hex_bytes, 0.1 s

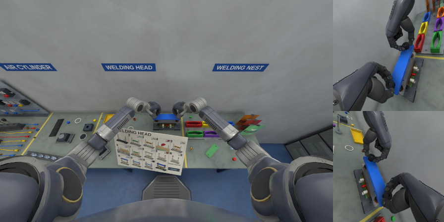R 79 646 426, 0 100 0, -61 0 79, 20, tips 17 30 124, 23 63 125, 6 67 125, -10 40 63, -21 39 57. L -76 647 428, 0 100 0, -62 0 -78, 21, tips 14 -29 124, 24 -65 125, 6 -66 125, -10 -40 65, -21 -39 58. Base. Head 0 54. Camera 822, 0 81 58, 100 0 0

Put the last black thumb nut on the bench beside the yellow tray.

7F57FA80A8117FB5D7F3A8008008007FD7F47F48007F38018017FB7F08008008008047FA8017F87FA5C5EEF8067F27FA8008008008008008008008007F280880A7F1800800800800800
